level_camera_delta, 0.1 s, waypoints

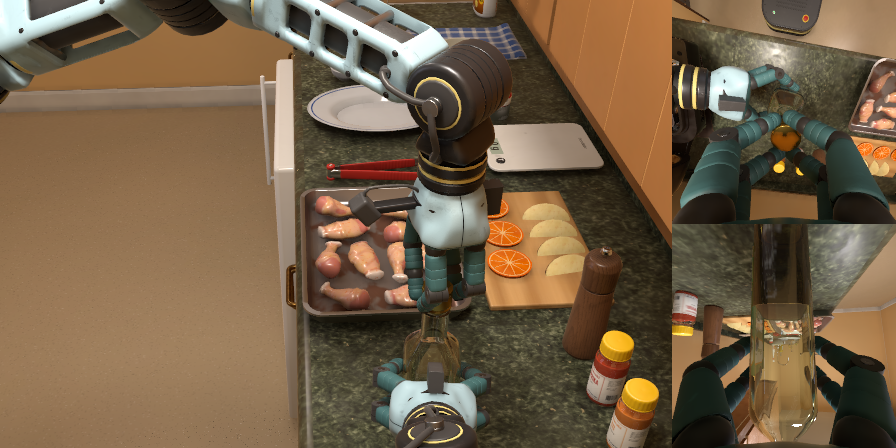R 98 641 573, 8 50 86, -100 0 9, 54, tips 19 -36 130, 19 34 131, -19 34 131, -19 -36 131. L 100 507 574, 0 100 0, -20 0 98, 1, tips 22 6 128, 19 -11 130, -19 -3 127, -19 5 128. Camera 797, 0 59 80, 100 1 0

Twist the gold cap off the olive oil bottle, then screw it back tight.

R502501501500499501486t500532492i501452476m501452476r501549477 L497500499500606500499t497491495i500522489m500514491r500482489
